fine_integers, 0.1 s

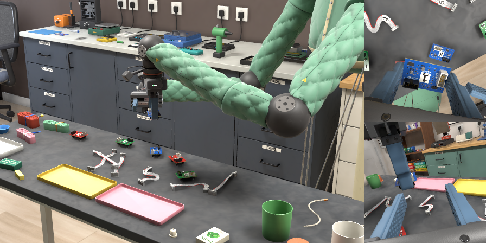R 792 11 958, 18 98 0, 98 -18 0, 56. L 770 97 970, 0 0 -100, 1 -100 0, 59. Camera 943 1724 1521, -15 -93 -34, -99 16 0
79154,1118,95790,-13406,-11227,-13419,5636,77001,9675,96977,31384,101,-23,5891

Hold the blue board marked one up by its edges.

79114,1073,95815,-13406,-11238,-13418,5636,79769,6783,96890,31225,-2493,50,4909
